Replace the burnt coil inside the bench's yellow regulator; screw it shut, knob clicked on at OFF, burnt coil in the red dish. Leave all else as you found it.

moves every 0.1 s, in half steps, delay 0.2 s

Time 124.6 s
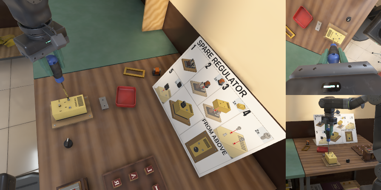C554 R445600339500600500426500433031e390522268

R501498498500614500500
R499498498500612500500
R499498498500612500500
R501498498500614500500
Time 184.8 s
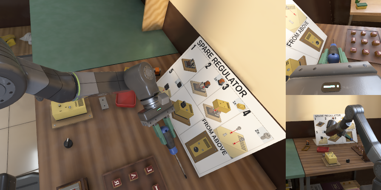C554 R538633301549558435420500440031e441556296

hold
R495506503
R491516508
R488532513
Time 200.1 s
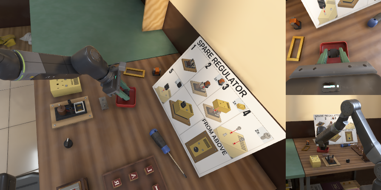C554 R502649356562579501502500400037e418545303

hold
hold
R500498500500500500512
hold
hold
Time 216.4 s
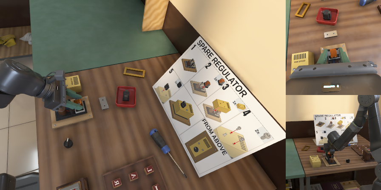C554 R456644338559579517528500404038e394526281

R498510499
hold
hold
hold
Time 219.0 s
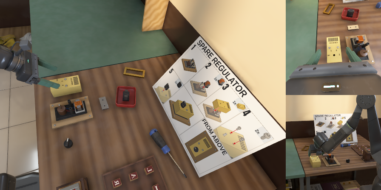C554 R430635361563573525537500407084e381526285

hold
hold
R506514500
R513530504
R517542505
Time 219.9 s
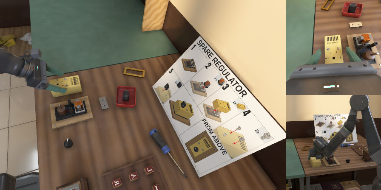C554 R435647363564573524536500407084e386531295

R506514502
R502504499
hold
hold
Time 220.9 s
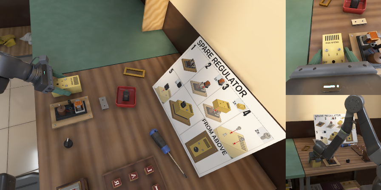C554 R437651363563573525536500407059e388534299

R499498498500500500490
R500498500500500500490
hold
R499498498
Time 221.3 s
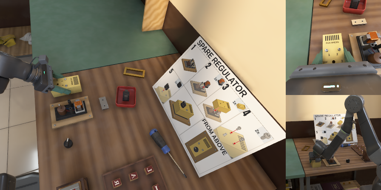C554 R437651363564573524536500407059e388534299

hold
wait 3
R498494499
R498486499
R501464498
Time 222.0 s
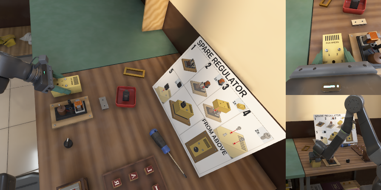C554 R437651363564573524536500407059e388534299

R502440494
R502420486
R507414477
R515420457
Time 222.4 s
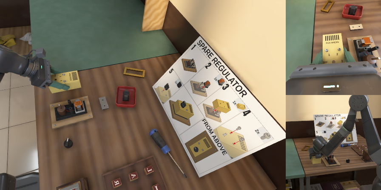C554 R438639362564573525536500407059e385528289

R525434432
R533460412
R538488401
R534518416
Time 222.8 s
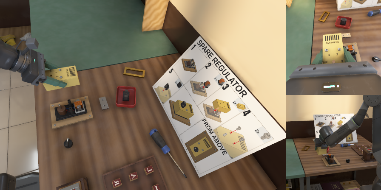C554 R443625349564573525536500407059e384522270

R522542442500498500500
R509556471
R501560490
R498556499
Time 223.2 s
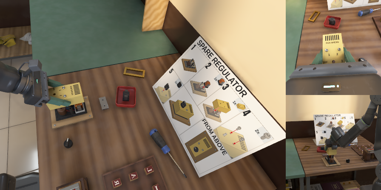C554 R448633335564573525537500407059e387521267

R500546500
R498528499
R499514498
hold
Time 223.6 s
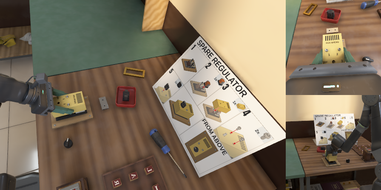C554 R448643335563573525537500407059e392524275

hold
hold
R498500501
R499502502
R500504500
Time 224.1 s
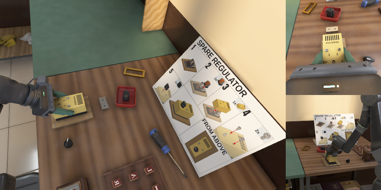C554 R448644335563573525537500407059e393524276

R498506499
R498506499
R498506499
hold
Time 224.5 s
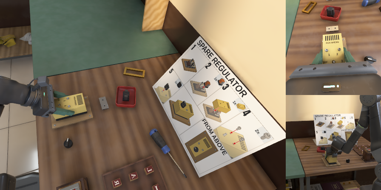C554 R448645335563573525537500407059e394525277

R501500498
hold
hold
R498502499
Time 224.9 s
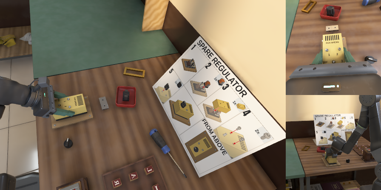C554 R448646335563573525537500407059e394525278

R498504499
R498504499
R499504498
hold
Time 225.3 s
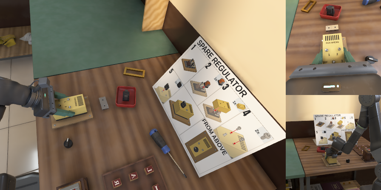C554 R448647335563573525537500407059e395525279

R498500499
hold
hold
R500500500501500498517
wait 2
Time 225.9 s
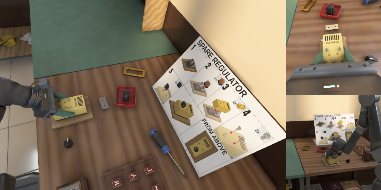C554 R448647335563573525537500407059e395526279

hold
hold
hold
R493484496
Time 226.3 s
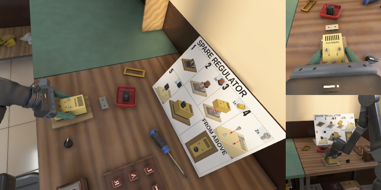C554 R448647335564573525537500407076e395526279

R485464493498502499500
R485436487499506498500
R497422482499512498500
R545444476495528494500
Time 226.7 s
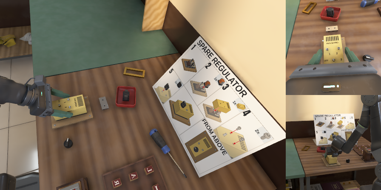C554 R446640334565572524535499406076e389523272

R596478473493544489500
R623494475491552487500
R625496473493554488500
R623498473493554488500
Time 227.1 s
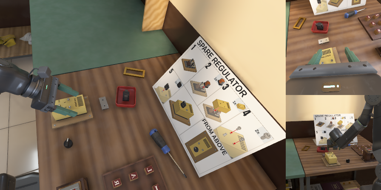C554 R464632329572569501507494400076e392524275

R623498473494554486500
R621496472496554486500
R621496472498554487500
R621498474500554485500
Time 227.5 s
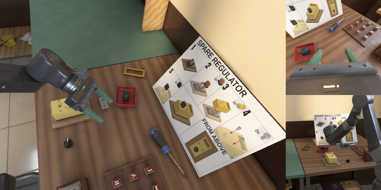C554 R490631323572562469467491406076e407533290

R618502475502554486500
R614512474503552489500
R608522476505548491500
R581526483502536492500
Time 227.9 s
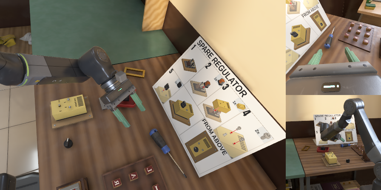C554 R516632318558558443432497427076e426548301

R548524487502524494500
R521514494501512496500
hold
R501498498
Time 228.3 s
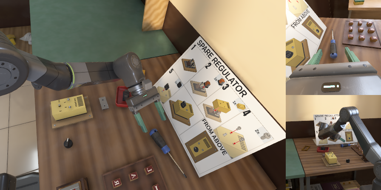C554 R528638316547558433418500442076e438560305

hold
R501500498500500500480
R502512492
R508526486
R513540479500498500500
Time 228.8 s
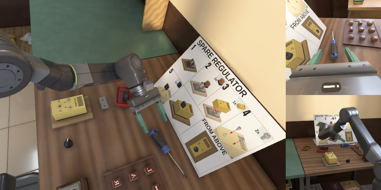C554 R529639315547557433418500442076e438561305

R514546475
R514544475
R513538479
R508526486
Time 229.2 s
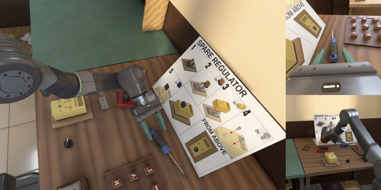C554 R532648310548557433419500442056e443564305

R503516490
hold
hold
hold
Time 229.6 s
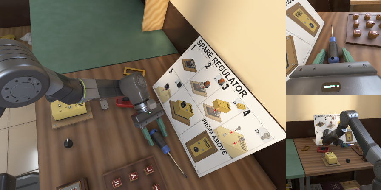C554 R534653308548557433419500442056e445566305

hold
R500498500500500500460
R500498500500500500460
R499500498500500500460
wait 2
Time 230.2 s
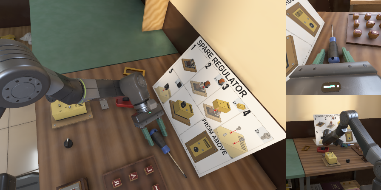C554 R534653308548557433419500442056e445566305

R498498499500500500460
hold
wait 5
R498482499
R491462503502500501500
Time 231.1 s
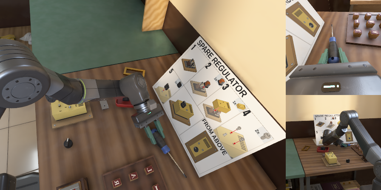C554 R534653308548557433419500442032e445566305

R463440518508500509500
R433424534514502517500
R413418545520502525500
R404422546523500528500
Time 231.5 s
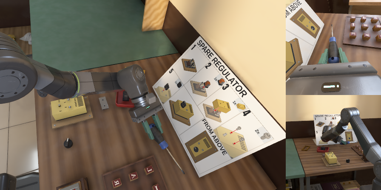C554 R526641312544564437419498442032e437557302

R401424543527500529500
R400424539528498532500
R402424533532494533500
R403424529532492533500
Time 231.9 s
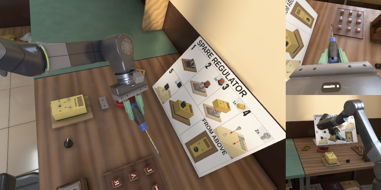C554 R505624322528583452420492440032e422543296

R406424522533492535500
R409428518533490535500
R412432515534486533500
R412434513534484533500
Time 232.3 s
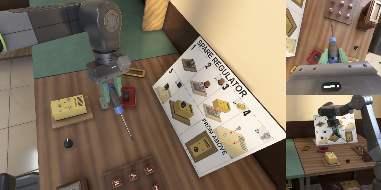C554 R485609327507597476427488432032e411531284

R416438508533484535500
R419444507533482535500
R423450506533480535500
R425456505533478535500
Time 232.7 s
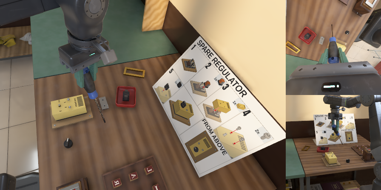C554 R466595329484599500440490421032e403525273

R431464506533478535500
R438478506530480532500
R457510504522486523500
R477536501512492514500
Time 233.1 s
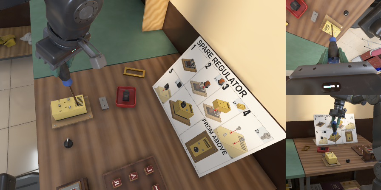C554 R451588331459589518455497411032e400523267

R492540500
R496528499
R498512499
R498504499
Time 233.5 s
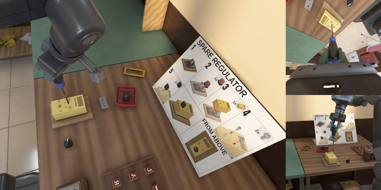C554 R448595331452585522458500409032e401524267

hold
hold
R499506498500500500509
R497512497
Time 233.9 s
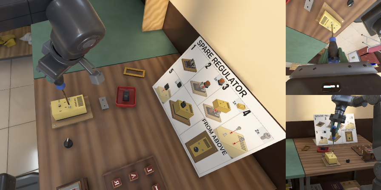C554 R448596331452585521458500409032e401524267

R496514499
R498514499
R498512499
R498508499
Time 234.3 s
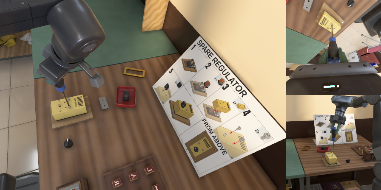C554 R448599331452585521458500409033e401524267

hold
R498502499500500500500
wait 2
R498504499496500493500
R498504499492500485500
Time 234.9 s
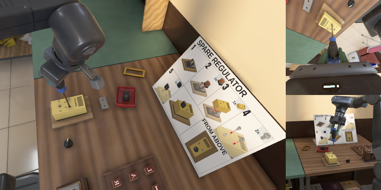C554 R448600331452585522458500409033e402524268

R498504499489500476500
R501504498487500469500
R501502498485500466500
R499502498485500466500
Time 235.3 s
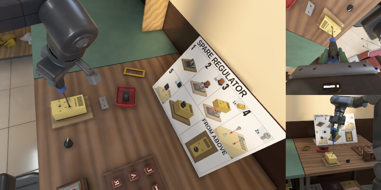C554 R448600331464592516458500409033e397522266

R499500498485500466500
R501500498485500468500
R501498498487500475500
R499498498491500481500
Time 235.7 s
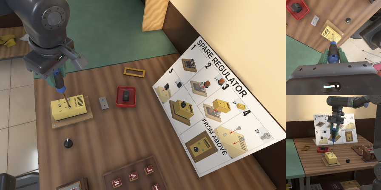C554 R449601330488599506458500409032e390521264

hold
R499500498497500497500
hold
hold
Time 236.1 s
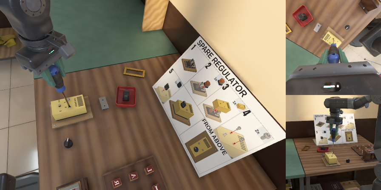C554 R449601330500600501458501409032e389521263

R498500499500500500490
hold
hold
R498500499500508500500
R498500499500546500500
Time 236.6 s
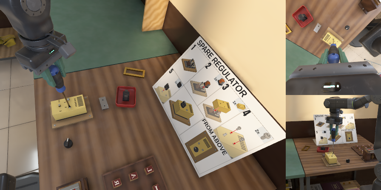C554 R449601330500600500458500409032e389521263

R499502498500586500500
R499502498500604500500
R499500498500608500500
R500500500500608500500
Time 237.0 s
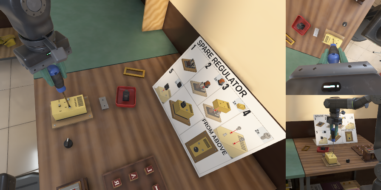C554 R449601330500600500423500436031e389521263

R500500500500610500500
R499500498498610499500
R499500498500608500500
R499500498500608500500
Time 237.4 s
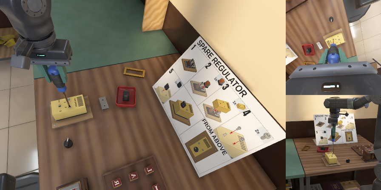C554 R449601330500600500401500514031e389521263

R499500498498608499500
R498500499498608499500
R499500498498608499500
R499500498498610499500
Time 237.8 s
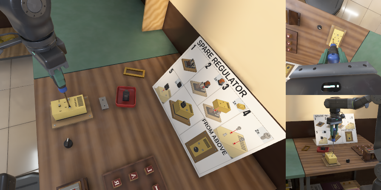C554 R449601330500600501443499582031e389521263

R499500498498610499500
R499500498498608499500
R499500498498608499500
R499500498498608499500
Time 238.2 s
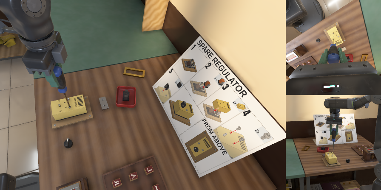C554 R449601330500600501523499597031e389521263

R497500497498608499500
R496500499498608499500
R498500499498608499500
R499500498499610502500
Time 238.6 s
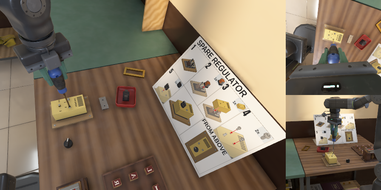C554 R449601330500600501587499549031e388521263

R499500498499602502500
R496500499500562500500
R496500499498522499500
hold
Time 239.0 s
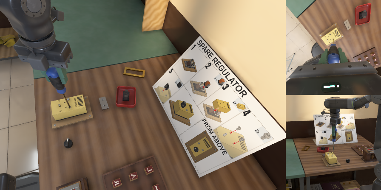C554 R449601330500600501597500475031e389521263

hold
R499492498
R499486498499492502500
R498488499499452502500
